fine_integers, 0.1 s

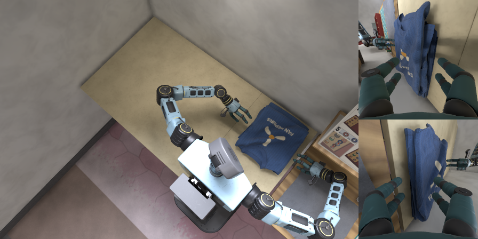R 440 -270 80, -4 84 -55, -2 55 84, 61, tips 19 -39 132, 19 38 131, -19 38 131, -19 -38 131. L 424 111 107, 3 -81 -58, -3 58 -81, 74, tips 19 46 131, 19 -45 131, -19 -45 131, -19 45 131. Base. Camera -130 -108 1700, 18 29 -94, 69 -72 -9
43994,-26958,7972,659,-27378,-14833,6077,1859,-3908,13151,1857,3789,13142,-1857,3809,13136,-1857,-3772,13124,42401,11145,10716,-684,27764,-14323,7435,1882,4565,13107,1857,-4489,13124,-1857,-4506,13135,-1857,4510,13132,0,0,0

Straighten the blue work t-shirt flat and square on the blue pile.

46014,-26998,7399,713,-27400,-14876,6190,1859,-4008,13151,1857,3989,13142,-1857,4009,13136,-1857,-3972,13124,44217,11334,10152,-707,27829,-14176,6477,1882,3965,13107,1857,-3590,13124,-1857,-3606,13135,-1857,3610,13132,-6,-2,0
